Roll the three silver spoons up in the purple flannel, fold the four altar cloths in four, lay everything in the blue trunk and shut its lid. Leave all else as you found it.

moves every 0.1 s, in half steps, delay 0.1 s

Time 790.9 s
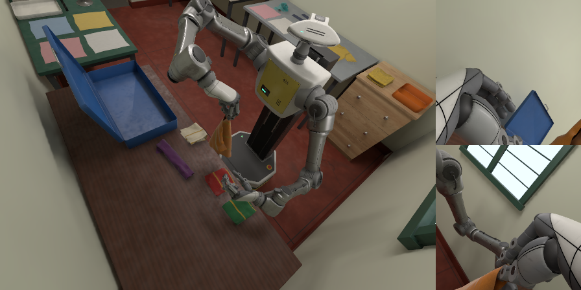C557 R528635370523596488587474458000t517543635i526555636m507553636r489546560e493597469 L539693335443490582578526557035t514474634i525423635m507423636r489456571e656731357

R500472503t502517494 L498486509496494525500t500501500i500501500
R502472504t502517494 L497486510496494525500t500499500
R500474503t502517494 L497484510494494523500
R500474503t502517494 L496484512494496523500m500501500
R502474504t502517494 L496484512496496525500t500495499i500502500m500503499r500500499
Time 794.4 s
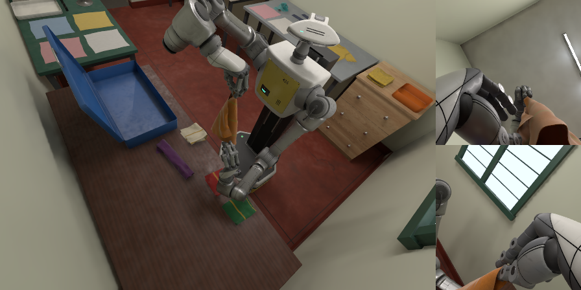C557 R528608370523596488587474458000t517543635i526555636m507553636r489546560e501588465 L530666356465443574475582552027t515471634i526428636m507428636r489456572e602735384

Rt502517494 L503494515e506502499
Rt502517494 L502494514e508502493
Rt502517494 L504494511
Rt502517494 L504494508
Rt502517494 L502492507
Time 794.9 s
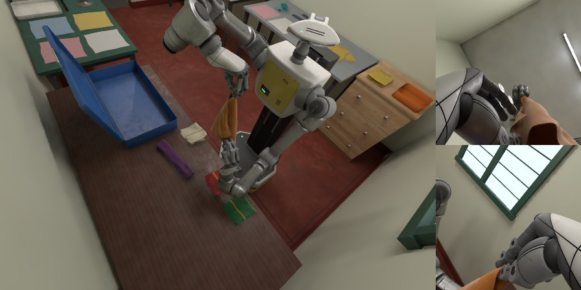C557 R528608370523596488587474458000t517543635i526555636m507553636r489546560e501588465 L531665358465443574475582552027t515471634i526428636m507428636r489456572e604736384

Rt502517494 L501492506
Rt502517494 L500490503
Rt502517494 L502490501
Rt502517494 L502490501
Rt502517494 L502490504
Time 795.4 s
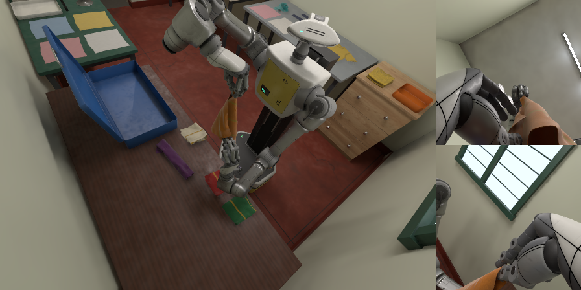C557 R528608370523596488587474458000t517543635i526555636m507553636r489546560e501588465 L530663359465443574475582552027t515471634i526428636m507428636r489456572e604736384

Rt502517494 L502488504
Rt502517494 L503488502
Rt502517494 L502488501
Rt502517494 L502486501
Rt502517494 L500486503
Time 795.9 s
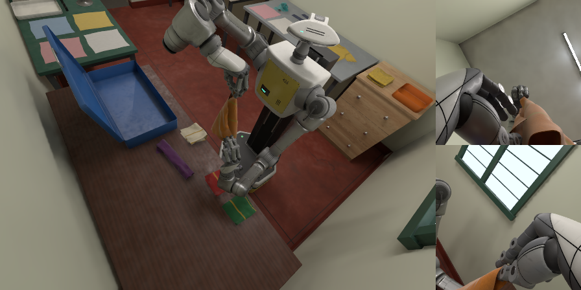C557 R528608370523596488587474458000t517543635i526555636m507553636r489546560e501588465 L530660359465443574475582552027t515471634i526428636m507428636r489456572e603736384

Rt502517494 L500486503
Rt502517494 L500486503
Rt502517494 L503484502
Rt502517494 L503484502
Rt502517494 L502486501
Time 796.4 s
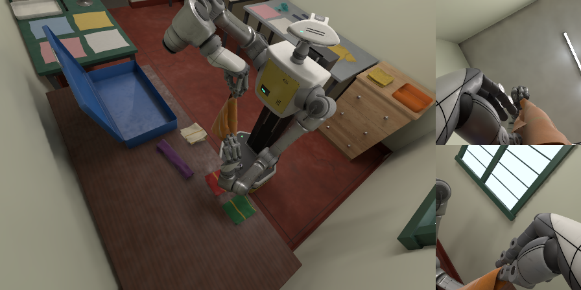C557 R528608370523596488587474458000t517543635i526555636m507553636r489546560e501588465 L530656359465443574475582552027t515471634i526428636m507428636r489456572e602735383

Rt502517494
Rt502517494
Rt502517494
Rt502517494
Rt502517494 Lt501496500i500504500m500504500
Rt502517494 Lt501495500i500505500m500506500
Rt502517494 Lt501495500i500506500m500506500
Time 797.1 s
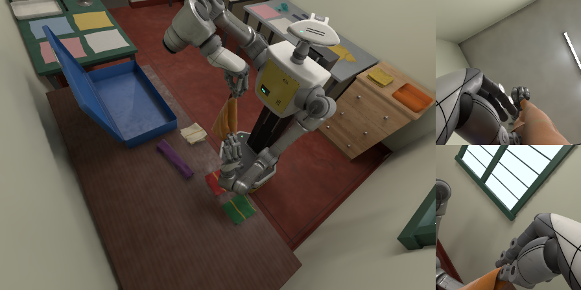C557 R528608370523596488587474458000t517543635i526555636m507553636r489546560e501588465 L530656359465443574475582552021t515468634i526431636m507431636r489456572e602735383

Rt502517494 Lt501495500i500506500m500506500
Rt502517494 Lt501495500i500506500m500506500
Rt502517494 Lt501495500i500506500m500506500
Rt502517494 Lt501495500i500506500m500506500
Rt502517494 Lt501496500i500506500m500506500
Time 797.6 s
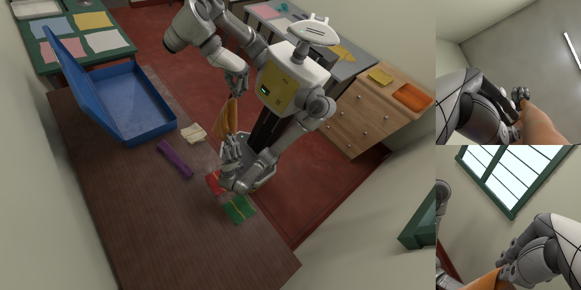C557 R528608370523596488587474458000t517543635i526555636m507553636r489546560e501588465 L530656359465443574475582552004t517461634i526440636m507440636r489456572e602735383

Rt502517494 Lt501495500i500506499m500506499
Rt502517494 Lt501495500i500507499m500506499
Rt502517494 Lt501495500i500506499m500505500
Rt502517494 Lt501493500
Rt502517494 Lt501493498i498504499m500504498r500500499
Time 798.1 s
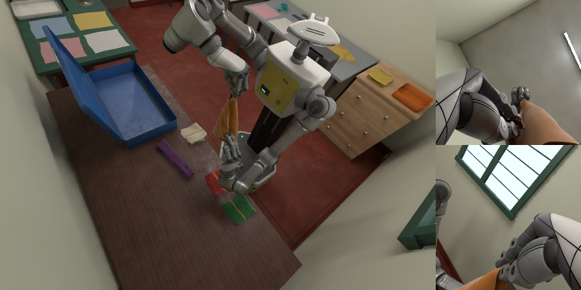C557 R528608370523596488587474458000t517543635i526555636m507553636r489546560e501588465 L530656359465443574475582552000t517459636i527446636m507446637r489456572e602735383

Rt502517494 Lt502486496i497507498m499507496r500500497
Rt502517494 Lt502481493i496510496m499510494
Rt502517494 Lt502480493r500500497
Rt502517494 Lt502480493r500500497
Rt502517494 Lt502481493r500500497
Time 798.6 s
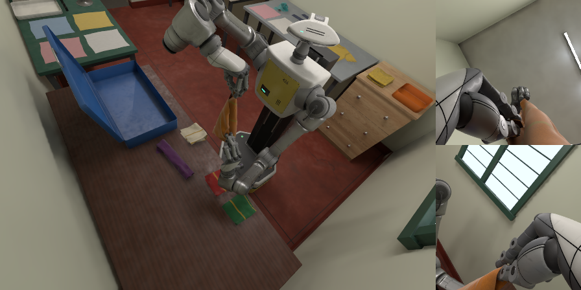C557 R528608370523596488587474458000t517543635i526555636m507553636r489546560e501588465 L530656359465443574475582552000t517458636i526445636m508446636r489456568e602735383

Rt502517494 Lt502481493r500500497
Rt502517494 Lt502481493r500499497
Rt502517494 Lt502481494m498509496r500499497
Rt502517494 Lt502481494r500499497
Rt502517494 Lt502481494r500499497
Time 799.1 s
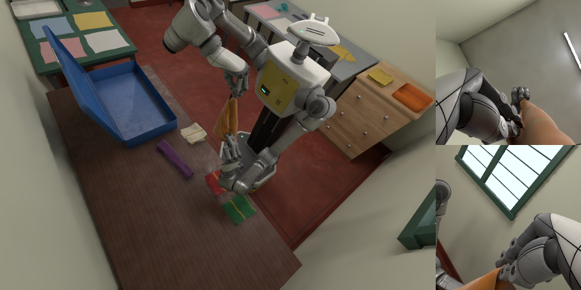C557 R528608370523596488587474458000t517543635i526555636m507553636r489546560e501588465 L530656359465443574475582552000t517458636i526446636m507446637r489455563e602735383

Rt502517494 Lt502481493
Rt502517494 Lt502481493r500499499
Rt502517494 Lt502481493r500499499
Rt502517494 Lt502481494
Rt502517494 Lt502481494
Rt502517494 Lt502481493
Rt502517494 Lt502481493
Rt502517494 Lt502481493
Rt502517494 Lt502481494
R500500503502494504500t502517494 Lt502481494
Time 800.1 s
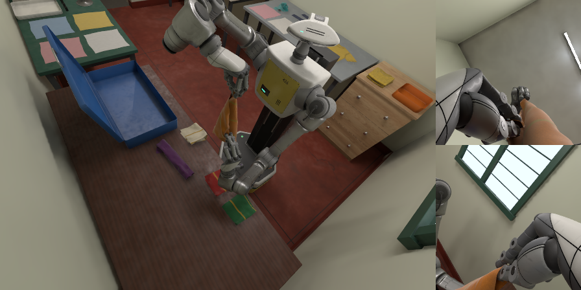C557 R528608370523596488587474458000t517543635i526555636m507553636r489546560e501588465 L530656359465443574475582552000t517458636i526446636m507447637r489454560e602735383

R500506503506484515500t502517494 L503498500t502481494
R500512500508476522500t502517494 L504498498t502481493
R501514498510472523500t502517494 L505498497t502481493
R503514500508472522500t502517494 L505498497t502481493
R502514501507472523500t502517494 L502498497t502481494
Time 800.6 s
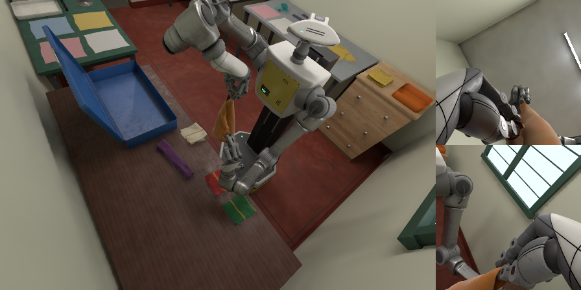C557 R527611369509600497596491475000t517544635i526555636m507553636r489546560e508588454 L531656358465443574475582552000t517458636i526446636m507447637r489454560e602735382

R499512504505472522500t502517494 L503498500t502481494
R499510504504472521500t502517494 L503498500t502481494
R499510504501472521500t502517494 L504498498t502481493
R501510506501472521500t502517494 Lt502481493
R501508506500472520500t502517494 L503498500t502481493
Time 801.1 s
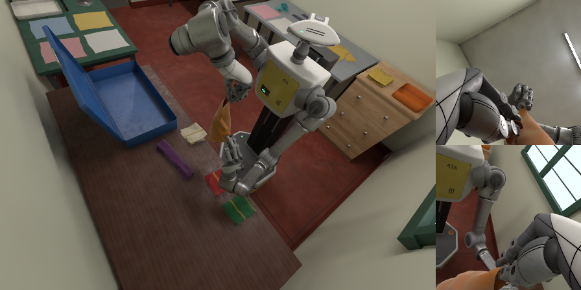C557 R525614370490599500599510501000t517544635i526555636m507553636r489546560e516588445 L531656357465443574475582552000t517458636i526445636m507447637r489454560e603735382

R501508506497472520500t502517494 L501498498t502481494
R499508507495472522500t502517494 L502496497t502481494
R498508509494470521500t502517494 Lt502481494
R498506509494470521500t502517494e518482504 L503498500t502481493
R497506508494470521500t502517494 L504498498t502481493
